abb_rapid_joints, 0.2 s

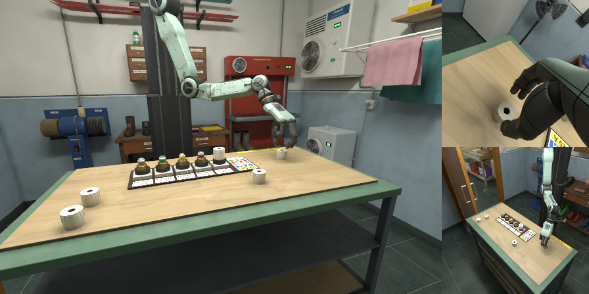R joints -46 14 84 -21 -67 37, 528 389 81, 0 0 -100, 98 21 0, 56, tips 19 19 149, 30 94 150, 8 94 150, -13 48 79. Torso joints 835. Base. Camera 1236 -121 300, -91 31 -27, 32 95 -2
MoveAbsJ [-46.0,14.0,83.5,-21.1,-67.0,36.6], vmax, fine, tool0;
g_MoveTo 56.2;
Set_thumb [19.4,18.7,148.7];
Set_index [30.3,93.9,149.8];
Set_middle [8.3,94.1,149.6];
Set_ring [-13.1,48.2,79.4];
Set_torso [835.1];
Set_base [0.0,0.0,0.0];

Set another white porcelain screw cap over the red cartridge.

MoveAbsJ [-46.0,14.0,83.1,-21.2,-66.6,36.8], vmax, fine, tool0;
g_MoveTo 54.8;
Set_thumb [19.4,20.2,148.7];
Set_index [30.3,92.3,149.8];
Set_middle [8.3,92.5,149.6];
Set_ring [-13.1,48.9,78.8];
Set_base [-0.1,0.0,0.0];
